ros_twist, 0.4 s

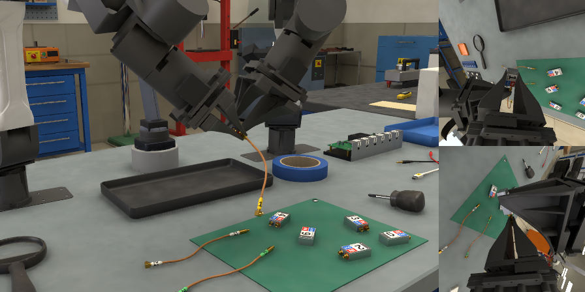R 375 -41 154, 31 68 -67, 20 64 74, 5. L 334 -20 153, -15 -56 -82, 31 76 -57, 19. Camera 887 -392 298, -82 51 -25, 53 85 0

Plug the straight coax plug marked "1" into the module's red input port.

right_twist: {linear: {x: -0.003, y: 0.003, z: -0.001}, angular: {x: -0.01, y: -0.01, z: 0.03}}
right_gripper: {position: 0.000}
left_twist: {linear: {x: 0.002, y: 0.001, z: -0.001}, angular: {x: 0.00, y: -0.01, z: 0.00}}
left_gripper: {position: 0.009}
